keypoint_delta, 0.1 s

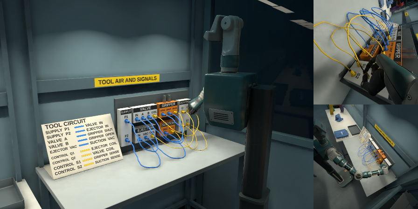R 266 460 1839, -23 83 50, -77 16 -62, 3, tips 17 34 107, 19 58 109, 7 46 63, -10 43 55, -22 42 50. Base. Camera 661, 0 21 98, 100 -1 0

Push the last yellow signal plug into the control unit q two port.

R496495501497499500504497506t501509495i502489493m500500500r500500500l500500500 B500500500
